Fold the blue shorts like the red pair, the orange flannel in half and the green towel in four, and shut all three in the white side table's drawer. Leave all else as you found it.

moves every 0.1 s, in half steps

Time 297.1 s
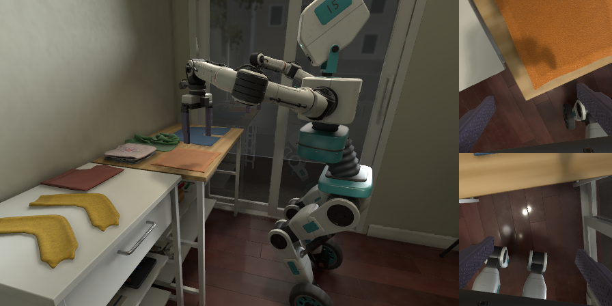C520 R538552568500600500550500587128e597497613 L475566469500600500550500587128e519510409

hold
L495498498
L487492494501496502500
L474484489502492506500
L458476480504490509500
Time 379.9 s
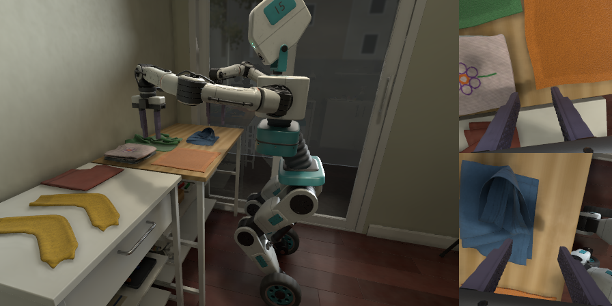C520 R486573569501600500597499477072e529498630 L422572486501600499597499477050e475515434

R457492457501500502496
R455494456 L503506497
R452496454500500500497e463492450 L507508497
R452496454 L509510496
R453496456499500503497 L509510494
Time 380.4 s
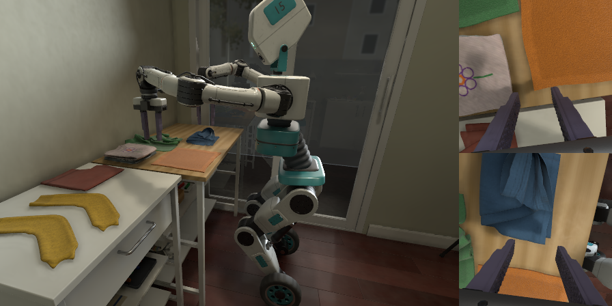C520 R472571556501600500597499477062e518496616 L424573485501600499597499477050e475516432

R455498457 L509510494
R455500457499500503497 L509510496
R459500460 L509510496
R460502464500500500497 L511512496
R463506465 L511512496
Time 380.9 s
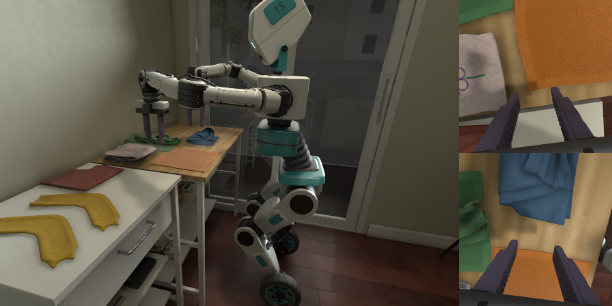C520 R460571545501600500597499477056e509499603 L426576484501600499597499477050e476518429

R463510465501500502496 L509510496501500502497
R461516466 L509510494
R462520468498500501497 L509510494
R462524468 L509510496
R462526468 L509510496
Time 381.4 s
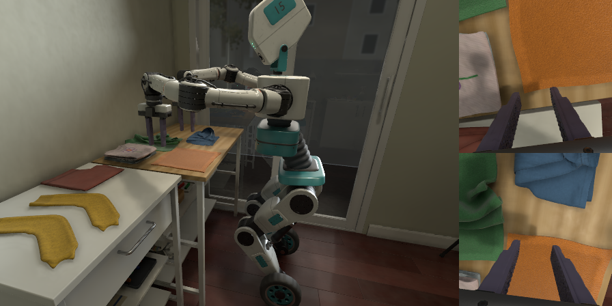C520 R449577537501600500597499477049e504504590 L429579482500600500597500477047e477519426

R465524471501500502500 L509510494
R471522475501500502497 L507508497
R481516484 L506506498
R488510492
R492504497
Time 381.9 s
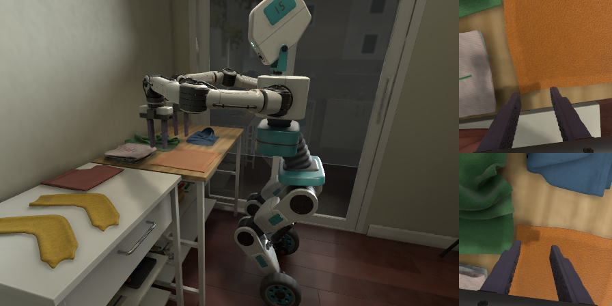C520 R443581532501600500597499477046e501509580 L430581481500600500597500477047e478520424

L500500500
hold
hold
R501496508
R503490518500500500494
R503482535
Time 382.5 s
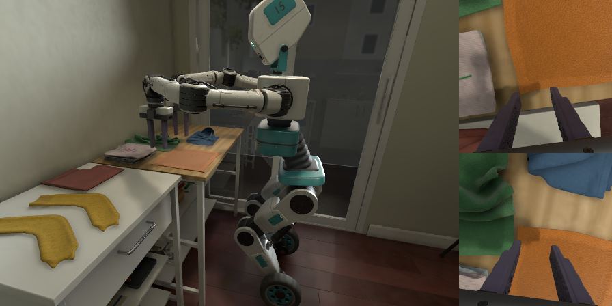C520 R444580533500600500597500477046e501509581 L430581481500600500597500477047e478520424

R505476550500500500488
R508476564
R509478572500498500494
R510482574
R510486574500500500494e520482557
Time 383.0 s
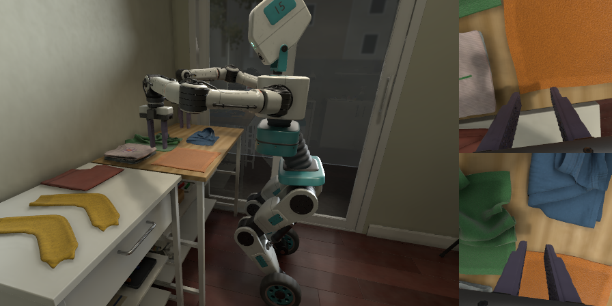C520 R446574551499600500598500478028e505505597 L430581482500600500597500477047e478520424

R510494574
R512500575502500499495
R512506575
R512510575500500500495
R512516575
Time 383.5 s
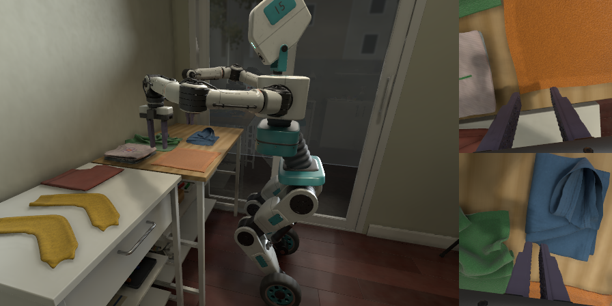C520 R449574571499600500598501478012e512503612 L430581481500600500597500477047e478520424

R511520573499500498497
R510524565
R511524556
R509518539
R505510524
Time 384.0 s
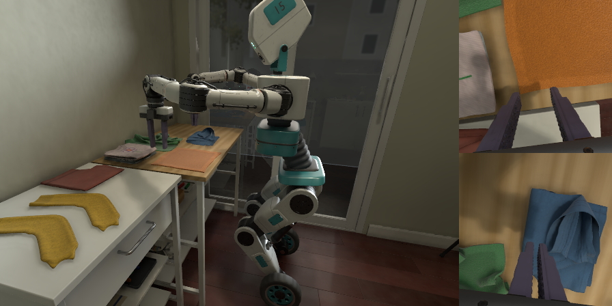C520 R452580587500600499598500478008e518507623 L430581482500600500597500477047e478520424

R502504510
R500502504
hold
R500500500
hold
R500504500501500497500
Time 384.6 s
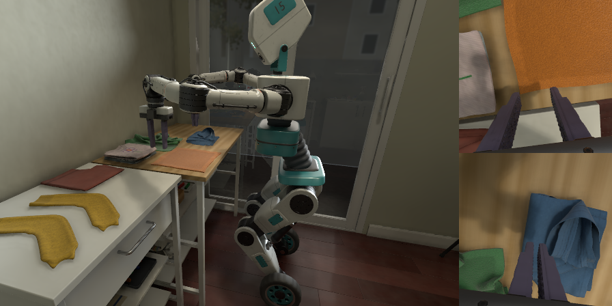C520 R453581589500600500598500478008e519507624 L430581481500600500597500477047e478520424

R501510502500500496500
R502522506499500492500
R502530510497502488500
R501536513496502484500
R503540512495500483500
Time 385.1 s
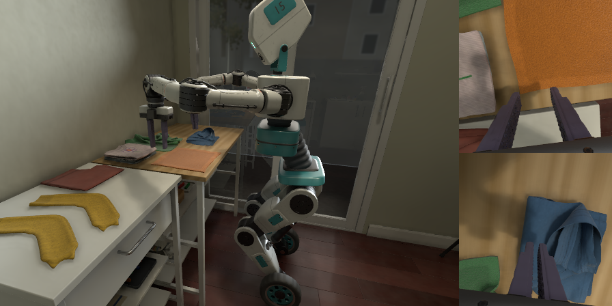C520 R453587590509600498597490477008e515512621 L430581481500600500597500477047e478520424

R503540512497500482500
R502534510498500484500
R502522506498500490500
R501514504500500496500
R505506502499500498500
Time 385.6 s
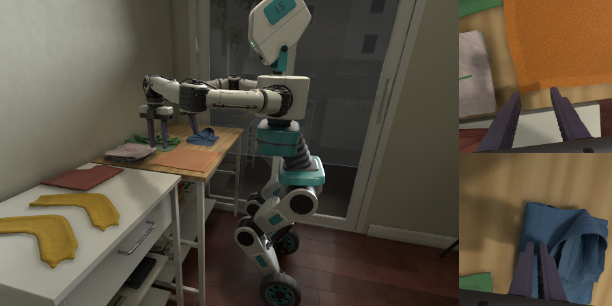C520 R454595593521598495595478478008e511518616 L430581482500600500597500477047e478520424

R513502499
R522500496
R532500494
R541502490500500500497e522484530
R548502490
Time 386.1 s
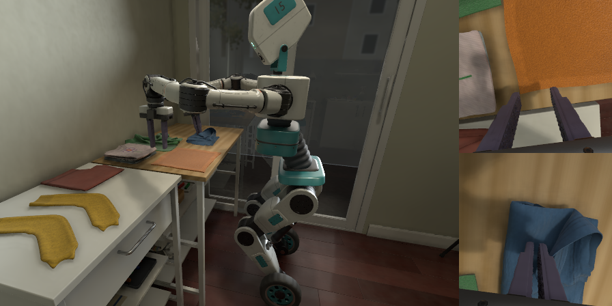C520 R461595591521598495595478478008e515516621 L430581481500600500597500477047e478520424

R549498489
R549500489500500500508
R549500489501500502500
R552500490502500506500
R552498490501500508500
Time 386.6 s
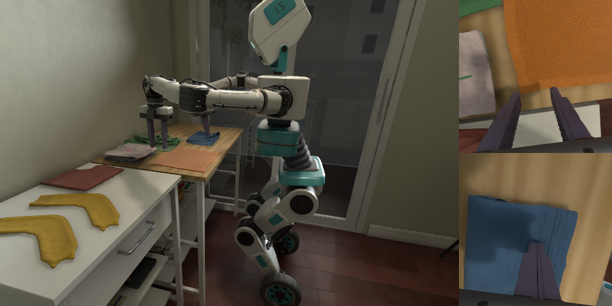C520 R474596588519598496596481478000e523513630 L430581481500600500597500477047e478520424

R554498490501502508500
R549500489501500508500
R543498489501500508500
R537494490500500506500
R530488488502500506500e516484509
